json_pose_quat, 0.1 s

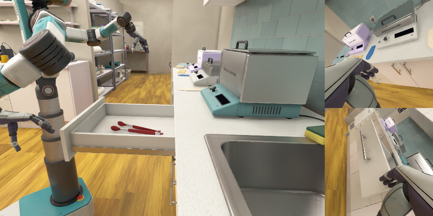R -105 -377 80, 28 -29 -92, 95 19 24, 93, tips 15 -10 122, 21 103 119, 4 105 123, -12 106 120, -28 102 98. L 579 -28 361, 0 0 -100, -100 0 0, 93, tips 15 10 122, 21 -103 119, 4 -105 123, -13 -106 119, -28 -102 98. Camera -116 -1146 424, 59 74 -33, 79 -62 2
{"right": {"position": [-0.105, -0.377, 0.080], "rotation": [0.205, 0.638, 0.742, -0.017], "gripper": 0.093, "thumb": [0.015, -0.010, 0.122], "index": [0.021, 0.103, 0.119], "middle": [0.004, 0.105, 0.123], "ring": [-0.012, 0.106, 0.120], "little": [-0.028, 0.102, 0.098]}, "left": {"position": [0.579, -0.028, 0.361], "rotation": [0.000, 0.707, -0.707, 0.000], "gripper": 0.093, "thumb": [0.015, 0.010, 0.122], "index": [0.021, -0.103, 0.119], "middle": [0.004, -0.105, 0.123], "ring": [-0.013, -0.106, 0.119], "little": [-0.028, -0.102, 0.098]}}

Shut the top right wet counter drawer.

{"right": {"position": [-0.084, -0.349, 0.041], "rotation": [0.195, 0.657, 0.728, -0.002], "middle": [0.004, 0.104, 0.123], "little": [-0.028, 0.101, 0.098]}}
